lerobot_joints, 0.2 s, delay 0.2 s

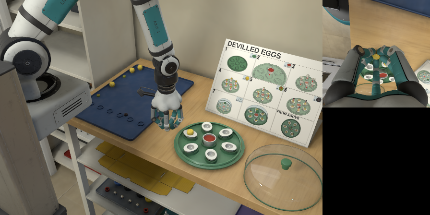R joints 30 40 124 1 15 10, 408 -201 82, 0 1 -100, 75 -66 -1, 19, tips 0 -17 146, 15 -5 146, 11 14 146, -11 14 146, -16 -5 146. Torso joints 863. Base. Camera -402 -757 867, 66 47 -58, 56 -83 -4
{"j1.pos": 30.2, "j2.pos": 40.3, "j3.pos": 124.4, "j4.pos": 1.0, "j5.pos": 15.5, "j6.pos": 10.3, "grip.pos": 12, "thumb_x.pos": 0.0, "thumb_y.pos": -16.6, "thumb_z.pos": 146.4, "index_x.pos": 15.4, "index_y.pos": -5.3, "index_z.pos": 145.7, "middle_x.pos": 10.5, "middle_y.pos": 14.3, "middle_z.pos": 146.3, "ring_x.pos": -10.7, "ring_y.pos": 14.3, "ring_z.pos": 146.3, "little_x.pos": -16.3, "little_y.pos": -5.0, "little_z.pos": 146.1, "t1.pos": 863.2, "forward.pos": 0.0, "left.pos": 0.0, "turn_left.pos": 0.0}

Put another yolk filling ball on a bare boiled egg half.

{"j1.pos": 40.3, "j2.pos": 44.3, "j3.pos": 115.6, "j4.pos": -0.6, "j5.pos": 20.2, "j6.pos": 1.8, "grip.pos": 2, "thumb_x.pos": 0.0, "thumb_y.pos": -13.9, "thumb_z.pos": 145.1, "index_x.pos": 12.2, "index_y.pos": -3.4, "index_z.pos": 144.5, "middle_x.pos": 8.0, "middle_y.pos": 11.0, "middle_z.pos": 144.2, "ring_x.pos": -8.0, "ring_y.pos": 11.0, "ring_z.pos": 144.1, "little_x.pos": -12.2, "little_y.pos": -3.3, "little_z.pos": 144.1, "t1.pos": 863.2, "forward.pos": 0.0, "left.pos": 0.0, "turn_left.pos": 0.0}
